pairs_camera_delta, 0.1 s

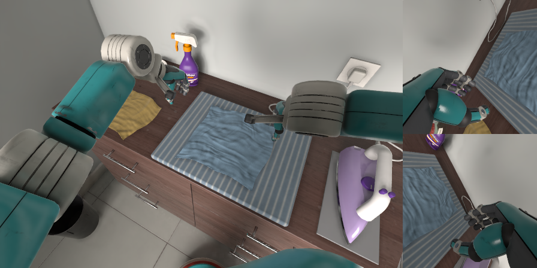R 148 -9 406, 0 59 81, 26 -78 57, 29, tips 10 12 82, 14 51 83, 3 51 82, -8 51 80, -18 53 72. L -54 -87 462, 1 57 82, -64 64 -44, 30, tips 10 -11 82, 14 -50 83, 3 -51 83, -8 -51 80, -18 -53 72. Camera 1443, 0 -59 -81

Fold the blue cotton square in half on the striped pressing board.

R: position x=+0 y=+5 z=+8 grip=-1 thumb thumb_x=+0 thumb_y=+0 thumb_z=+0 index index_x=+0 index_y=+0 index_z=+0 middle middle_x=+0 middle_y=+0 middle_z=+0 ring ring_x=+0 ring_y=+0 ring_z=+0 little little_x=+0 little_y=+1 little_z=+0 | L: position x=+0 y=+6 z=+8 grip=+1 thumb thumb_x=+0 thumb_y=+0 thumb_z=+0 index index_x=+0 index_y=+0 index_z=+0 middle middle_x=+0 middle_y=+0 middle_z=+0 ring ring_x=+0 ring_y=+0 ring_z=+0 little little_x=+0 little_y=-1 little_z=+0
